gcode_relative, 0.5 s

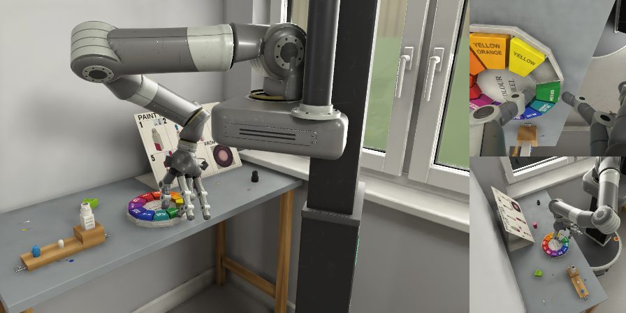R 377 -34 46, 11 33 -94, -92 39 3, 52, tips 0 -40 176, 30 119 162, 0 35 178, -30 118 163. Camera -166 835 541, 35 -88 -31, -93 -37 1

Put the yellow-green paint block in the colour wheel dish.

G91 G1 X40.2 Y4.0 Z43.2 A-8.6 B-8.1 C17.6 S58.2
M100 (thumb) 0.0 -0.6 0.0
M100 (index) 0.0 1.1 -0.1
M100 (middle) 0.0 3.2 0.0
M100 (ring) 0.0 4.2 -3.6
